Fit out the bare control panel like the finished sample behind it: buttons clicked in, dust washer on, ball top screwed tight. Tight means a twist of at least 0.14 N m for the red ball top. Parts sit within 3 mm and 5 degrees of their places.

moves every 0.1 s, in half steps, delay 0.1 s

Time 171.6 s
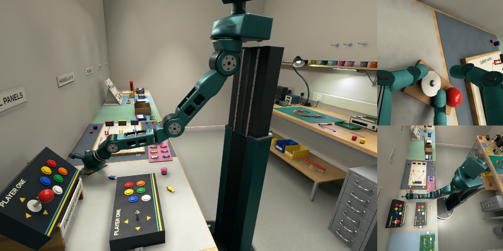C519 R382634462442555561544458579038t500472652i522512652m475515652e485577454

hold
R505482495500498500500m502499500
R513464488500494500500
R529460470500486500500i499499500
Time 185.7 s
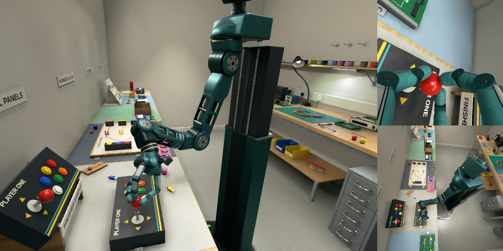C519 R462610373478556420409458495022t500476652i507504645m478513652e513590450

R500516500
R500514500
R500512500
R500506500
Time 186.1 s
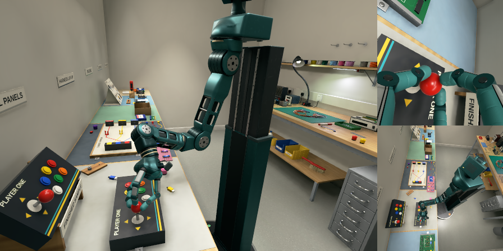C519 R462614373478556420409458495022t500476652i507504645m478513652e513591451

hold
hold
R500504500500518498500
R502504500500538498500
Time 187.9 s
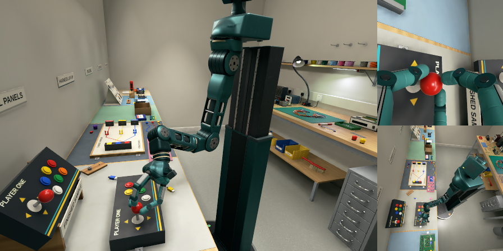C519 R462615373452557433414454522028t500472653i510506646m475514652e524594454

R507502493536474534500t500495500i514508506
R509502493552462546500t500498500i511506504m499501500
R509504493563450553500i507504502
R508504497554438548500t500501500m502499500
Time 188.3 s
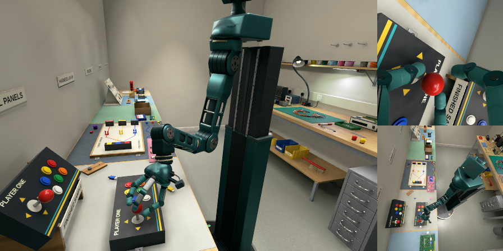C519 R463616372450563441431429483047t500467653i525514651m470517652e522592449

R504504503539426536500
R497504512520410520500i502501501
R492504515507400505500
R488504514500394500500
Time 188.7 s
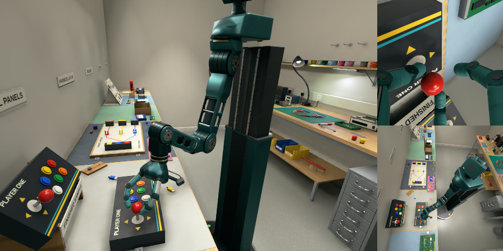C519 R464617372473568432475427437048t500467653i528516652m472516652e519591445

R485504510498392500500
R482504504500394500500
R484504498500394502500
R485504494500394502500
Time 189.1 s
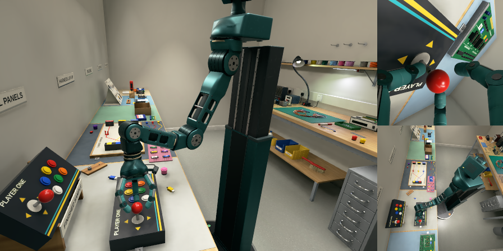C519 R462618374531567433527426438048t500467653i528516653m472516652e504585440

R487504493500396502500
R493502495500412502500
R500502496502434502500
R502500498502464500500
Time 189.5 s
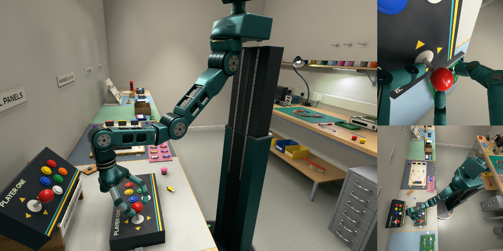C519 R461618374567567469561426472048t500467653i528516653m472516652e487569428

R502500500500488500500
hold
hold
R500500502
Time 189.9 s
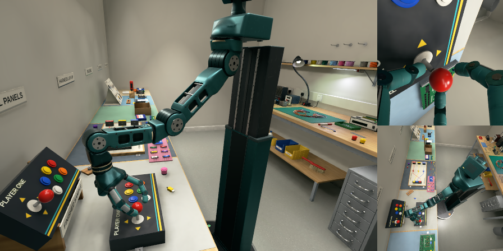C519 R461618374570567476564426478048t500467653i528516653m472516652e484563424

hold
Rt500506500i495497500m505497500
R500500500500504500500t500511500i491495500m509495500
R500500500500506500500t500504499i495497499m504497499
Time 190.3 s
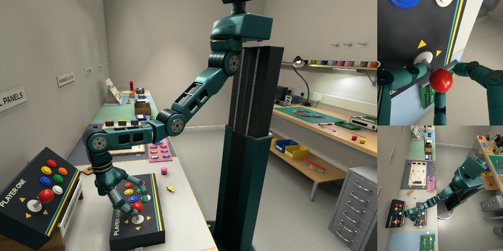C519 R461618374570567476563426478043t500471653i526515653m474515652e484564424

R500500502500508500500t500502500i499499500m501499500
R500500502500512500500t500503500i497498500m503498500
R500500502500518500500t500505498i494497498m505497498
R502500502500530500500t500510496i488493495m512493495
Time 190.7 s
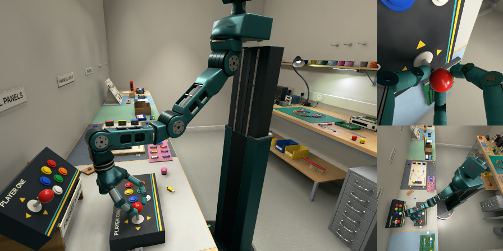C519 R461618374568567470562426472032t500476653i522513653m478512652e486566426

R502500504500548500500t500512494i483490491m516491492
R505500505500572500500t500511496i484491492
R507500505500596500500m514492493
R509500505500610500500
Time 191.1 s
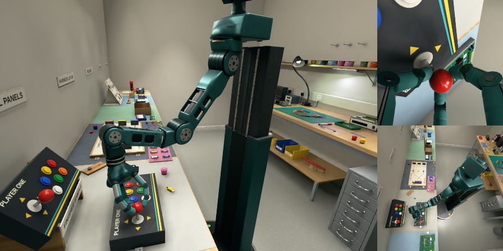C519 R462619374548568444544427449028t500479651i520512652m481511651e493576433

R510500503500614498500
R512500501500614498500
R512500497500610498500t500509496i486492493m512493494
R509500495498608500500t500507497i489494495m510494496
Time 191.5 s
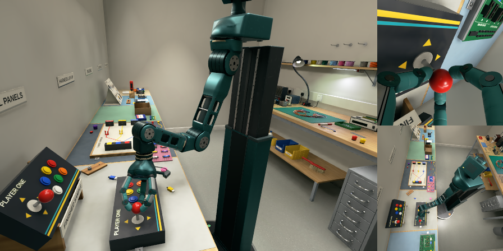C519 R462619374489568427490427433028t500479651i520512652m480511651e512589444

R509500493498608500500
R507498491498610498500
R505500489500610498500t500508496i487493494m512493494
R503500488500610500500t500510496i485491493m515492493
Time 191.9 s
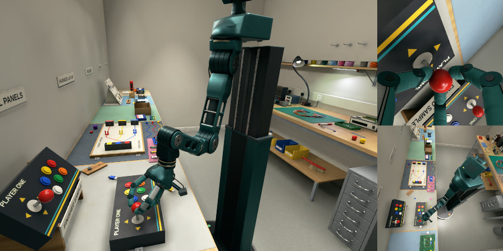C519 R463619374439568458444426462028t500479651i520512652m480512652e522591444

R501500488498612500500
R499500488498614498500t500510496
R497500488498614498500
R493500489498612500500
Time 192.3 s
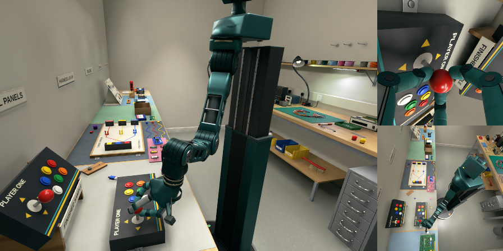C519 R463619373428567518435426516028t500479651i520511652m480511652e520585427

R493500491498604500500
R491498493498596500500
R491498495498584498500
R491500495498570498500
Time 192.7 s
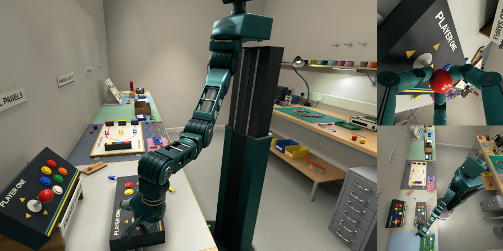C519 R463619373460567563465426557028t500479651i520511652m480512652e510568408

R494500499498544500500
hold
R500500500500502500500
R500500500500500500500
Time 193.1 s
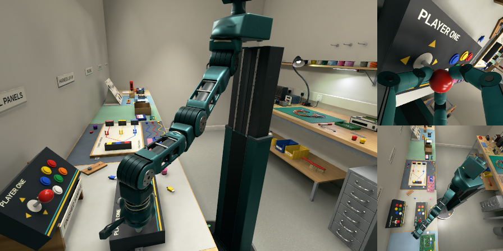C519 R462619373479568571481426565028t500479651i520511652m480512652e502555401

hold
Rt500509496i486493493m514492493
R500500500500498500500t500504498i494497497m506496497
R500500500500496500500t500499500i501500500m500500501
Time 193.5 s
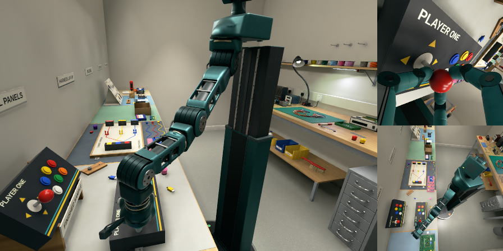C519 R462619373479568571481426565028t500479651i520511652m480511652e502555401

R500500500500490500500t500499500m499501500
R500500500500484500500t500498500i501501500m499501500
R502500502500468500500t500498500i502501500m499501499
R504500503500450500500t500496500i503502500m497501499
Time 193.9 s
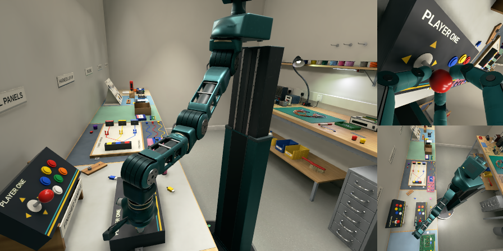C519 R462619372472568568475426563033t500477652i521512652m477513652e504558402

R507500507500428500500t500493500i506503500m494503499
R507500509502410500500t500493500m494504500
R507500511502398502500t500495501m496502501
R505500511500392502500
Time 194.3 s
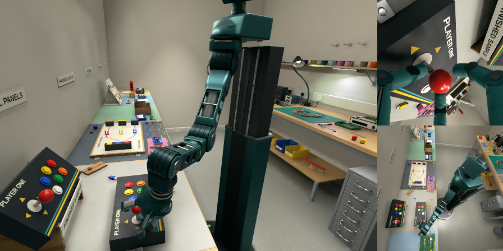C519 R463619373439568541444427538046t500469652i527515652m472516652e513574414

R501500512500386500500i501501501
R497500512502384500500
R495500511502386502500
R495500507500390502500
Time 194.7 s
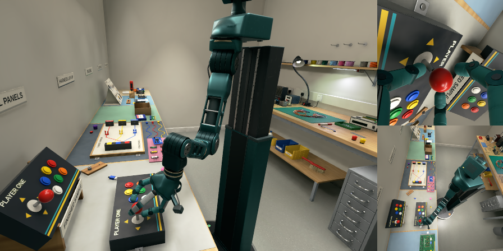C519 R463619374429568481434427483048t500468653i528516653m471517652e521588434

R495500505500392500500
R493500505500394500500
R490500503500394502500
R490500501500392502500
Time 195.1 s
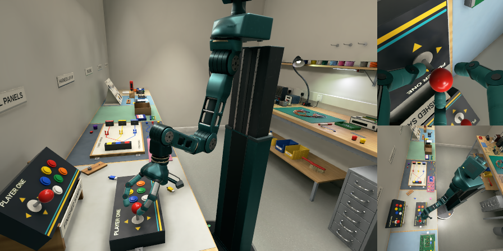C519 R462619374465568435467426441048t500468653i528516653m471517652e520591446

R490500499500388502500
R490500497500386500500
R490500497502384500500
R491500495502386502500
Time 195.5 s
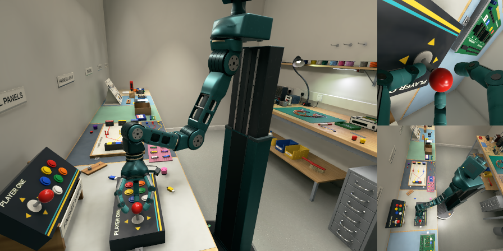C519 R461619374525567430522426437048t500468653i528516653m471517652e505586441

R493500493500390502500
R497500494500406502500
R500500496500424502500
R502500498500454500500
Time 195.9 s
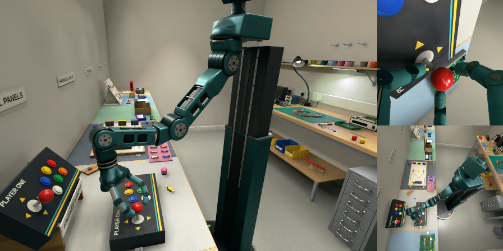C519 R461618374566567467560426469048t500468653i528516653m471517652e488569428

hold
hold
hold
hold
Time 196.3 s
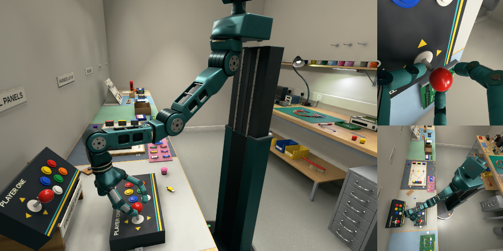C519 R461618374570567476563426478048t500468653i528516653m471517652e484563424

R500502500
R500504500
hold
hold
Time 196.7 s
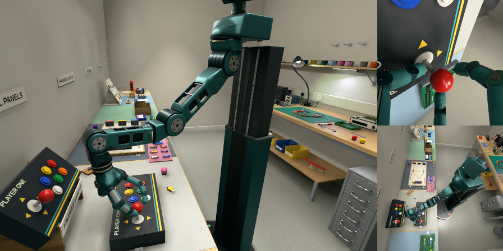C519 R461619374570567476563426478048t500468653i528516653m471517652e484564424

hold
R500500502500502502500t500505500i495497500m504498500
R500500500500504502500m509495500
R500500500500506500500t500505500i495497500m509495500
R500498500500508498500t500505500i494497500m505497500
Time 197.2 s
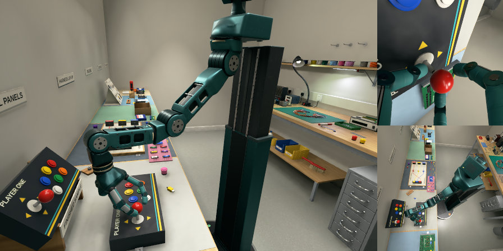C519 R461619374569568475564426477041t500472653i525514653m475515653e485565425

R500500502500514500500t500505500m503498500
R502500504500524500500t500503499i495497498m504498498
R503500506500542500500t500506497i490494495m510494495
R503500506500560500500t500501500i498499499m502499499
